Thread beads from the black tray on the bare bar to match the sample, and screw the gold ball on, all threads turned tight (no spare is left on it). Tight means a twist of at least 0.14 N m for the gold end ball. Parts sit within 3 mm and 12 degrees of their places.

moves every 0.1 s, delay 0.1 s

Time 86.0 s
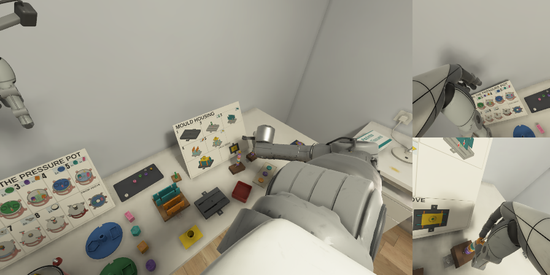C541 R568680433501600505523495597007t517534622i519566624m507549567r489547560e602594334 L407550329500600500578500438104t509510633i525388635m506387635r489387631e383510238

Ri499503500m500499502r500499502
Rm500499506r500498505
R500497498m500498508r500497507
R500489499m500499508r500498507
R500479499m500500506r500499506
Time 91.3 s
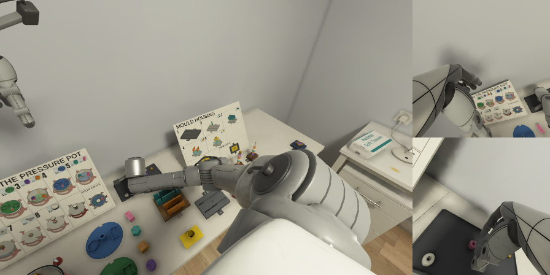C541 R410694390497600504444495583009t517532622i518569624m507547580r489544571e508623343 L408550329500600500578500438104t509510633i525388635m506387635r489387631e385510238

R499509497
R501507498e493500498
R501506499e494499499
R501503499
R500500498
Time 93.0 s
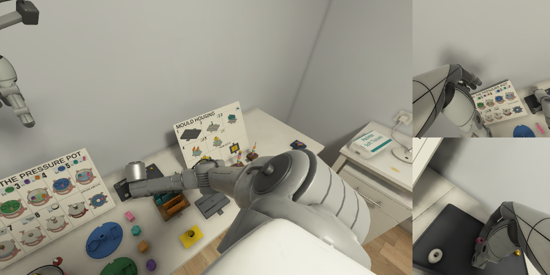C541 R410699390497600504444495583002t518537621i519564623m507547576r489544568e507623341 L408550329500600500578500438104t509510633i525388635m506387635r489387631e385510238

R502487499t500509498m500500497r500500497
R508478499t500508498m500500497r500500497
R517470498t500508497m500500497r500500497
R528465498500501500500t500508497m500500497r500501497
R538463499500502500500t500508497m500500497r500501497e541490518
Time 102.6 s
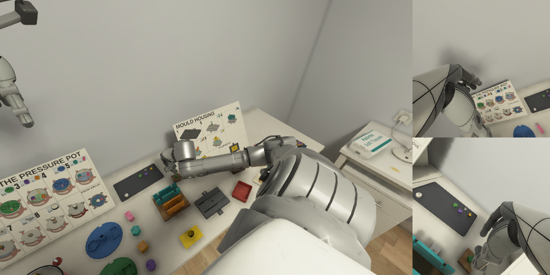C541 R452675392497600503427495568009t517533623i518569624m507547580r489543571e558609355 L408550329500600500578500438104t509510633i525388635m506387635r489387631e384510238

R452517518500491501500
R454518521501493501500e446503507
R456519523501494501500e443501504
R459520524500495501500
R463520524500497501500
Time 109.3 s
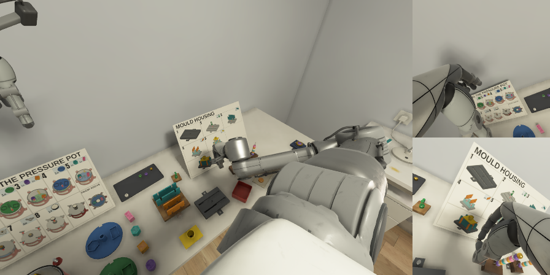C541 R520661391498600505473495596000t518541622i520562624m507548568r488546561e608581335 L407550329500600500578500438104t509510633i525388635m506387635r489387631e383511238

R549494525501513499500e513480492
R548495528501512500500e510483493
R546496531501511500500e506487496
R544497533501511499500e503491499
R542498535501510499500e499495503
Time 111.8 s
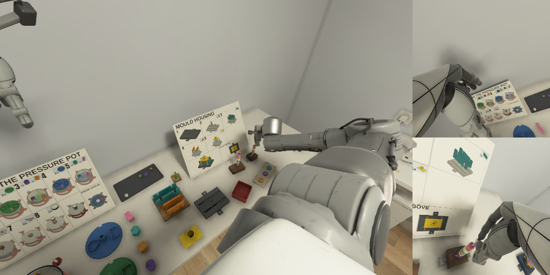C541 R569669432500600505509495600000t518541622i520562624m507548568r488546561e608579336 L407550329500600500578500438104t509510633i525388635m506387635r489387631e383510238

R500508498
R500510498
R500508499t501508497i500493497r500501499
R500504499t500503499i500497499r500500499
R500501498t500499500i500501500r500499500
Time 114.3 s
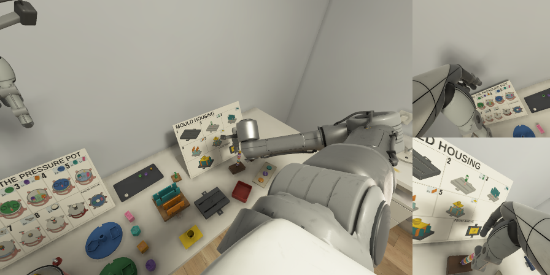C541 R530654406500600506503494600010t517532622i518570624m507547580r489544571e605576340 L407550329500600500578500438104t509510633i525388635m506387635r489387631e383510238

R448499479500496500500e474526517
R447501481500495501500
R447503483499495501500
R447505485499496500500
R447508487500496500500
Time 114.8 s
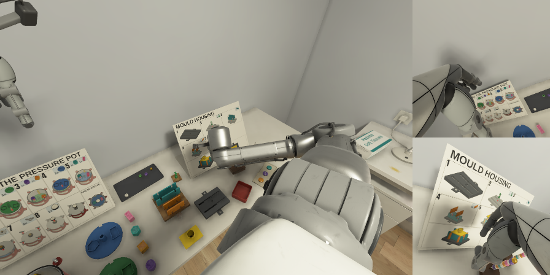C541 R501655397500600505495495600010t517532622i518570624m507547580r489544571e589593348 L407550329500600500578500438104t509510633i525388635m506387635r489387631e384510238

R447510489500495500500
R447511491500495501500e455528510
R447513493500495501500
R448515495500496501500
R448517497500496500500
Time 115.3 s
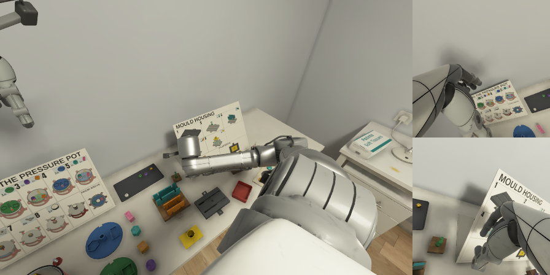C541 R473663393500600505487495599010t517532622i518570624m507547580r489544571e565609352 L408550329500600500578500438104t509510633i525388635m506387635r489387631e384510238

R449518499500496500500
R450520501500496501500e452515501
R451522503501496501500e453512500
R452524505501497501500e452511497
R454526507500497501500
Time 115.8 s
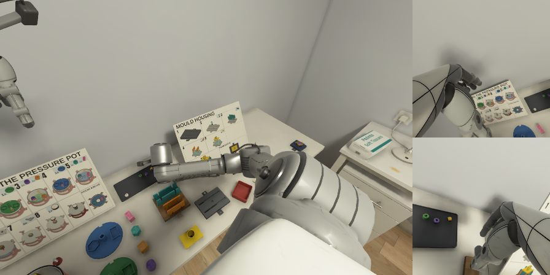C541 R445675395500600505480495598010t517532622i518570624m507547580r489544571e538618352 L408550329500600500578500438104t509510633i525388635m506387635r489387631e384510238

R455527509500497501500
R459528510501498501500
R463529510
R474524508
R486517505
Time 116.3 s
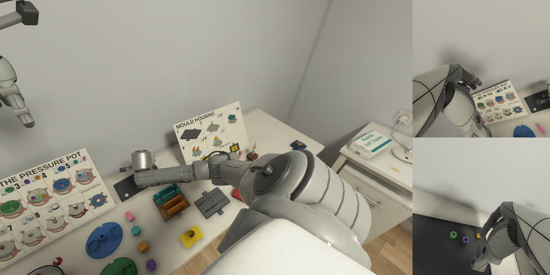C541 R424690400500600505477496597010t517532622i518570624m507547580r489544571e514621346 L408550329500600500578500438104t509510633i525388635m506387635r489387631e385510238

R496509502
hold
hold
hold
hold
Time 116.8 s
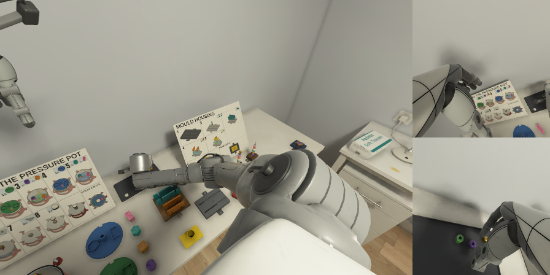C541 R422692401499600505477495597010t517532622i518570624m507547580r489544571e511621345 L408550329500600500578500438104t509510633i525388635m506387635r489387631e384510238

hold
R500500499
hold
R501499499
hold
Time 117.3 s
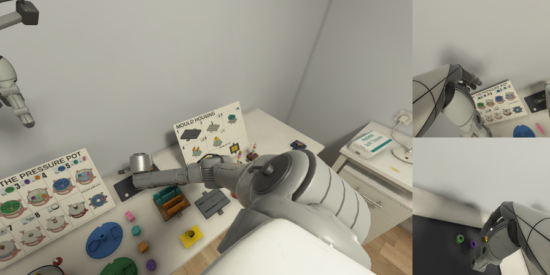C541 R422693401499600505477495597010t517532622i518570624m507547580r489544571e511621345 L408550329500600500578500438104t509510633i525388635m506387635r489387631e385510238

hold
hold
R498503498
R496508497500499500500
R497509497
R499509498
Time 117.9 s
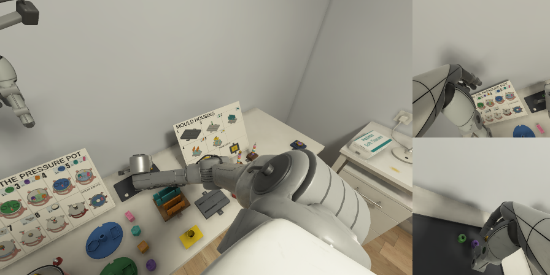C541 R421696401499600505476495597010t517532622i518570624m507547580r489544571e509622344 L408550329500600500578500438104t509510633i525388635m506387635r489387631e385510238

R500508498
R500506498e493499498
R501503499e494498500
hold
hold
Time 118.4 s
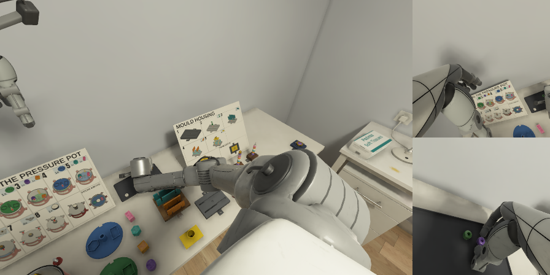C541 R421699401499600505476495597010t517532622i518570624m507547580r489544571e507622343 L408550329500600500578500438104t509510633i525388635m506387635r489387631e384510238

hold
Rt500503500i500496500
Rt500504500i500495500
Ri501494500
Rt501505500i501494500
Rt501504500i501494500
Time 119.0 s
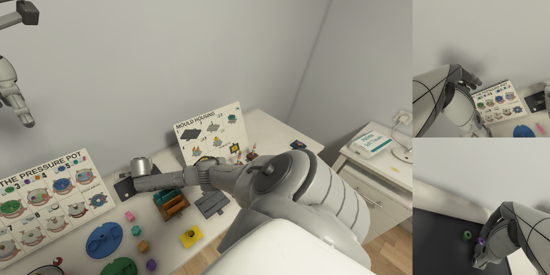C541 R421699401499600505476495597004t517536622i519566624m507547580r489544571e508622343 L408550329500600500578500438104t509510633i525388635m506387635r489387631e385510238

Rt500501500i500498499
Rt500503499i501495497m500500499
Rt500506497i501491495m500500497r500500497
Rt501509497i502489496m500500496
Rt500509497i501491496r500500497
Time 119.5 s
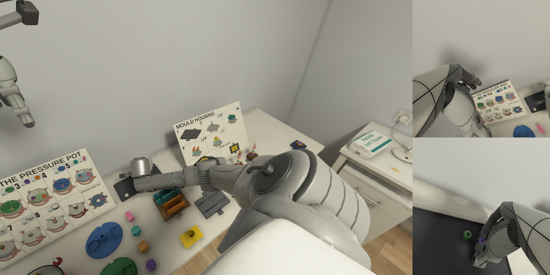C541 R421699401499600505476495597002t518537622i519564623m507547577r489544569e508622343 L408550329500600500578500438104t509510633i525388635m506387635r489387631e385510238

R501496498t500509498m500500497r500500497
R501492498t500509497m500500497r500500497
R504484498t500507498i501493497m500500497r500500497
R509476495t500504499i501496499m500500497r500501497
R519469492500501500500t500504499m500500497r500501497
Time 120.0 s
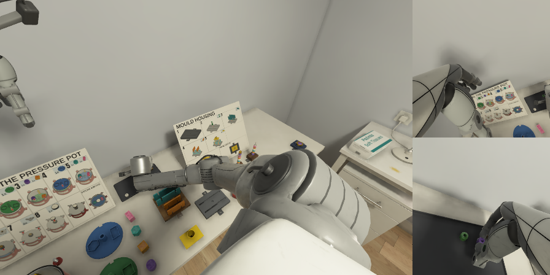C541 R423693400499600505476495597002t518537622i519564623m507547573r489544564e513621345 L408550329500600500578500438104t509510633i525388635m506387635r489387631e385510238

R529465490t500505498i501495498m500500497
R537464489500503500500t500506498i501493497m500501497r500501498e541494513
R542466489499504500500t500507498e541492511
R544470490499505499500t500508497i501492496m500501498r500501498e540493507
R545472491499506499500t500509497i501491496m500501499r500501499e538493505
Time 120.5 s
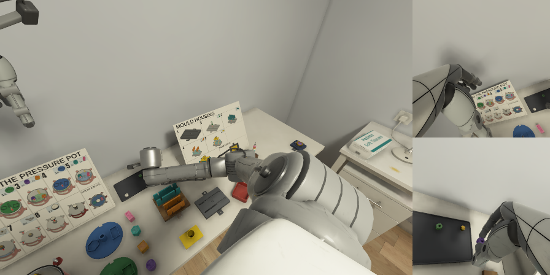C541 R442676395498600506482494598002t518538622i519564624m507548569r489546561e536619351 L408550329500600500578500438104t509510633i525388635m506387635r489387631e384510238

R546474492500507499500t500509497e538492503
R548475495500508499500t501509497e537491502
R550478497499509499500t501509497i502491496e537490500
R551480498499509499500t500509497e537488499
R551481499500509499500t500509497e537486498
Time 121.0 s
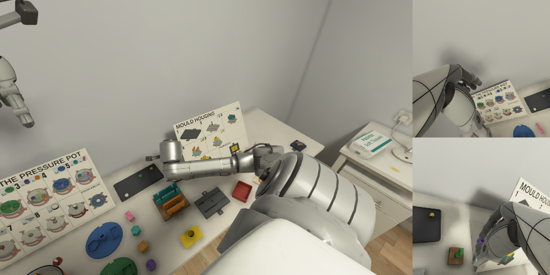C541 R468663393499600505496495600002t518538622i519564623m507549568r489546560e558614351 L408550329500600500578500438104t509510633i525388635m506387635r489387631e384510238

R551483501500509499500t500509497
R551485504500509499500t500509497
R552486506500510499500t500509497
R553488507500510499500t500509497
R553490509500510499500t500509497e535478493
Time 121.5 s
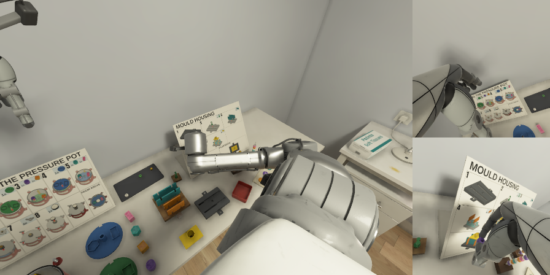C541 R496656396500600505513495599002t518538622i519564623m507549568r489546560e580605347 L408550329500600500578500438104t509510633i525388635m506387635r489387631e384510238

R552492511500510499500t500509497e533476493
R551494513500509499500t500509497
R551496515500509499500t500509497
R550498517500509500500t500509497
R549500518500509500500t500509497e521483490
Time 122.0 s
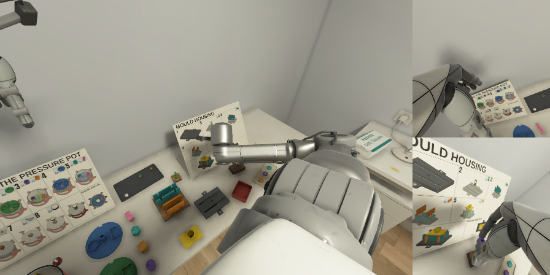C541 R523654404501600504530496595002t518538622i519564623m507549568r489546560e597593341 L407550329500600500578500438104t509510633i525388635m506387635r489387631e384510238

R549501520501509499500t500509497e518484491
R548503522501508499500t500509497e514488492
R547505523501507499500t500509497e511491493
R545507525501506499500t500509497e507494495
R544509527501506500500t500509497e503497498
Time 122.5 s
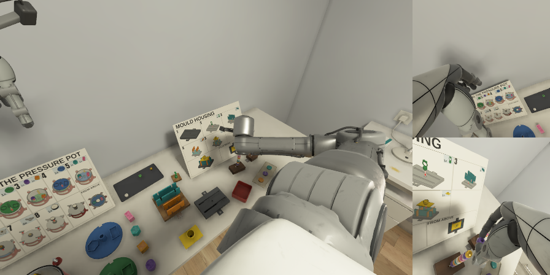C541 R549656417502600504543495590002t518538622i519564623m507549568r489546560e605586336 L407550329500600500578500438104t509510633i525388635m506387635r489387631e383510238

R541511528500505500500t500509497
R538512528501504500500t500509497
R531511524t500509497
R522509517t500509497
R512504509501500499500t500509497
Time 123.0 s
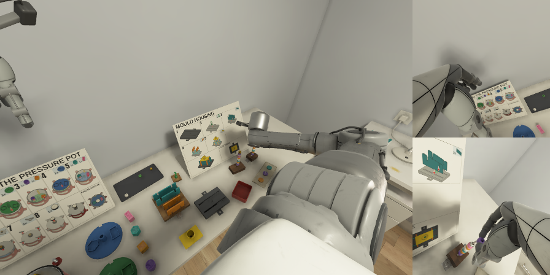C541 R567663431502600504548496587002t518538622i519564623m507549568r489546560e604587336 L407550329500600500578500438104t509510633i525388635m506387635r489387631e383510238

R504501502
Rt500507498i501492497
Rt500504499i500495499
Rt500503499i500496499m500500501r500500501
Rt500504499
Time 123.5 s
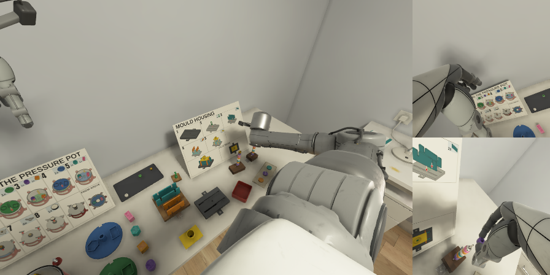C541 R569664432503600504548495587003t518537622i518565624m507549568r489546560e604588336 L407550329500600500578500438104t509510633i525388635m506387635r489387631e383510238

R500499499t500504499m500499502
R499503500t500504499r500499501
R498507500
R498509499
R499509499
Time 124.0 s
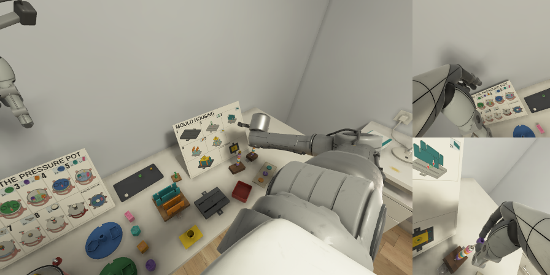C541 R568667433503600504548495587003t518537622i518565624m507548570r489545562e602590337 L407550329500600500578500438104t509510633i525388635m506387635r489387631e383510238

R500507499e495504503
R500504498
R500501498
hold
hold
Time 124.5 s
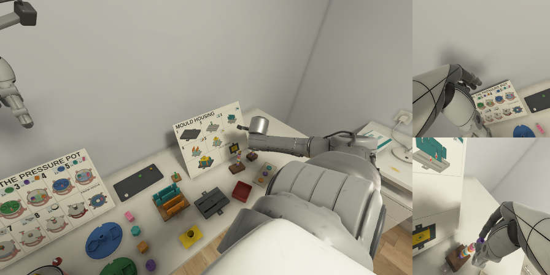C541 R568669433503600504548495587003t518537622i518565624m507548570r489545562e602591337 L407550329500600500578500438104t509510633i525388635m506387635r489387631e383510238

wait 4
R500498498
hold
hold
hold
R501503499
R500508499t500503499i501496498
R500506498t500501500i500499500
R500501498t500499500i500501500
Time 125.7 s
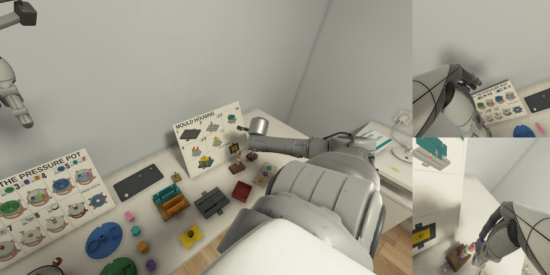C541 R568672433503600504548495587003t517537622i519565624m507548570r489545562e601593337 L407550329500600500578500438104t509510633i525388635m506387635r489387631e383510238

hold
Rt500499500i500501500
Rt500499500i500501500
Rt499497500i499503500
hold
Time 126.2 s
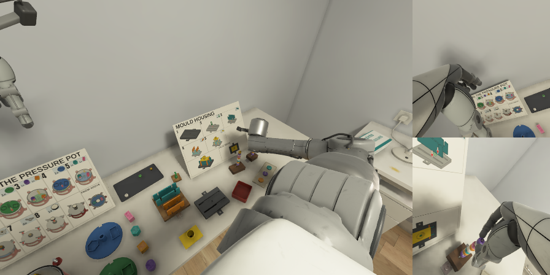C541 R568672433503600505548495587006t517535622i518567625m507548570r489545562e601593337 L407550329500600500578500438104t509510633i525388635m506387635r489387631e383510238

Rm500499503r500499503
Ri500501499m500500506r500499506
R500497498t500499500m500500507r500499506
R500489498m500500506r500499505
R499480496m500500502r500499504
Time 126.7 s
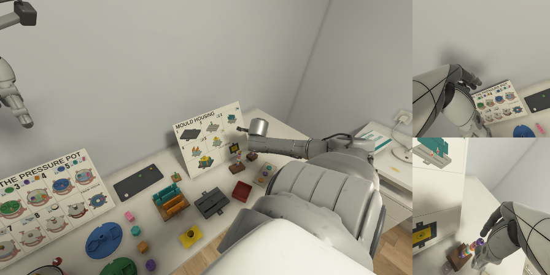C541 R568671432503600504548495587009t517533622i518570624m507547576r489544568e601592336 L407550329500600500578500438104t509510633i525388635m506387635r489387631e383510238

R490474484m500500502
R480474470i500499500m500500502e511486496
R471479462500499500500e509491495
R466486458500497500500e504499495
R462491459499496500500e500504497
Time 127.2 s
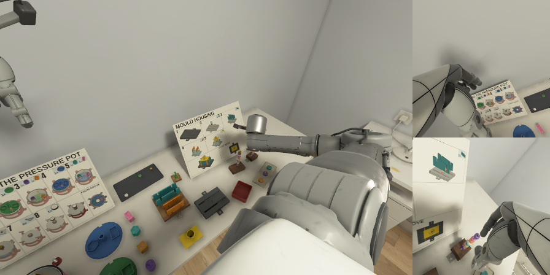C541 R558659420502600506547494588010t517532622i518569624m507547580r489543571e607586333 L407550329500600500578500438104t509510633i525388635m506387635r489387631e383510238

R459494460499495500500e496507501
R456496463499494500500e491511505
R454498465499493500500e487515507
R452499468499492500500e482518509
R450500471499492501500e478521511
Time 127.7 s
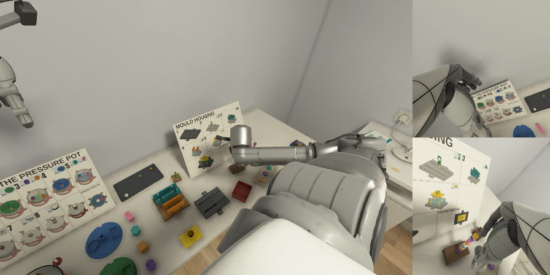C541 R535657401503600506537494592009t517532622i518569624m507547580r489543571e602593335 L407550329500600500578500438104t509510633i525388635m506387635r489387631e383510238

R448501475499492501500e473523513
R448503478499492500500e469525514
R447505482499491500500e465525514
R446506485499490501500e462525513
R445507489500491501500e459524513
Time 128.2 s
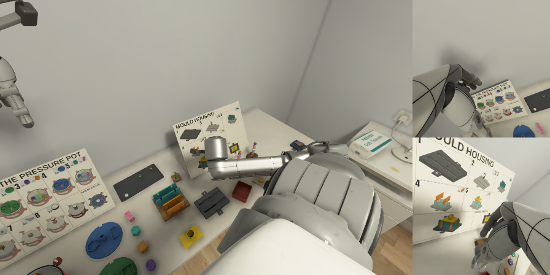C541 R507660389502600505523494597009t517532622i518569624m507547580r489543571e585606342 L407550329500600500578500438104t509510633i525388635m506387635r489387631e384510238

R445508493500491501500
R446509497500491501500
R447511500500491500500
R447512504500491500500e455512511
R447513508500491501500e455508510
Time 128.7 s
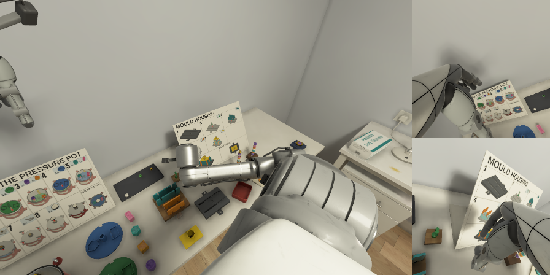C541 R475666388501600505504495600009t517532622i518569624m507547580r489543571e562616348 L408550329500600500578500438104t509510633i525388635m506387635r489387631e384510238

R448514512500492501500e456507508
R450516514500492501500e456506506
R451517517500492501500e456504505
R453518519500493502500e455502503
R455520521501494502500e454501501
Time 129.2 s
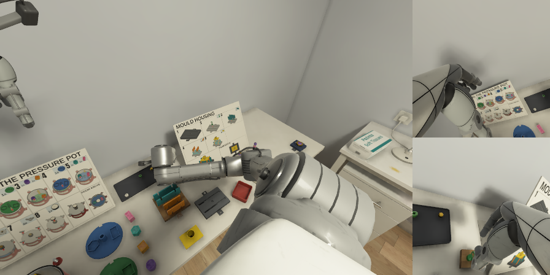C541 R450675396501600505491496599009t517532622i518569624m507547580r489543571e537619351 L408550329500600500578500438104t509510633i525388635m506387635r489387631e384510238

R458522523501495501500e452500499
R462525524501496501500e451500496
R467527523501497502500e453500493
R479524516
R490518508
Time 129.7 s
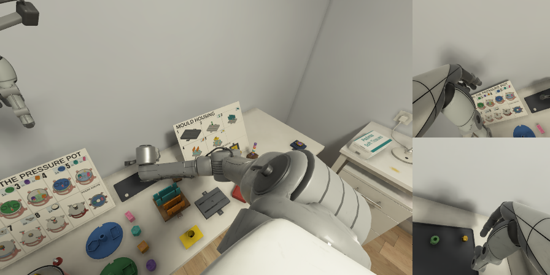C541 R429688408500600505483496598009t517532622i518569624m507547580r489543571e514618349 L408550329500600500578500438104t509510633i525388635m506387635r489387631e385510238

R498510503
hold
hold
hold
R501499499500500500500
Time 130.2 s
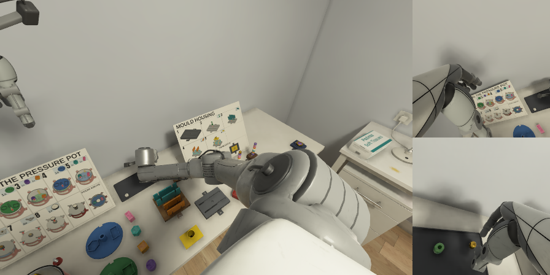C541 R427692410499600505483495598009t517532622i518569624m507547580r489543571e511619347 L408550329500600500578500438104t509510633i525388635m506387635r489387631e384510238

hold
R499502498
R498506497
R497509497
R498510498
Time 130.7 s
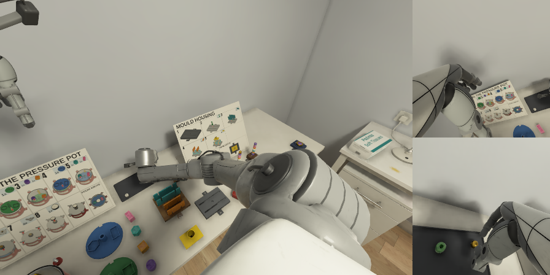C541 R427695409499600505483495598009t517532622i518569624m507547580r489543571e509620346 L408550329500600500578500438104t509510633i525388635m506387635r489387631e384510238

R499509498
R501508499
R501505499
hold
hold
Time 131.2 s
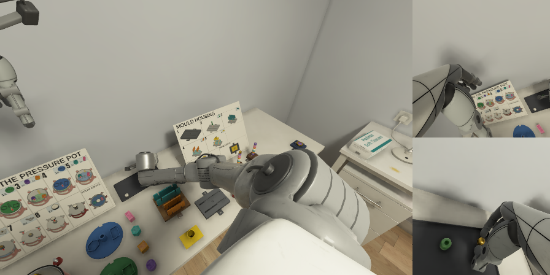C541 R426699410499600505483495598009t517532622i518569624m507547580r489543571e507621344 L408550329500600500578500438104t509510633i525388635m506387635r489387631e385510238

R500500498t500501500i500498500
Rt501504500i501495500
hold
Rt501504500i501495500
Rt501504501i501495500
Rt500504500i500495500
